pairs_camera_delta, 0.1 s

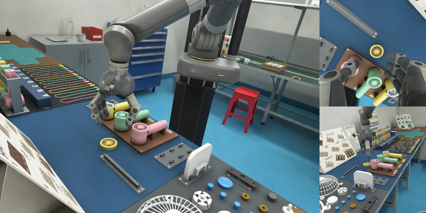R -154 40 803, -13 89 43, -97 -21 14, 73, tips 0 -49 176, 30 47 178, 0 47 178, -30 47 178. Base. Camera 502, 12 -90 -42

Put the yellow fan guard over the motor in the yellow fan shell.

position x=-22 y=+25 z=+5 rotation rx=-0.8 ry=+2.1 rz=+1.2 grip=+1 thumb thumb_x=+0 thumb_y=-1 thumb_z=+0 index index_x=+0 index_y=+1 index_z=+0 middle middle_x=+0 middle_y=+1 middle_z=+0 ring ring_x=+0 ring_y=+1 ring_z=+0 | base forward=+0 left=+0 turn_left=+0.0
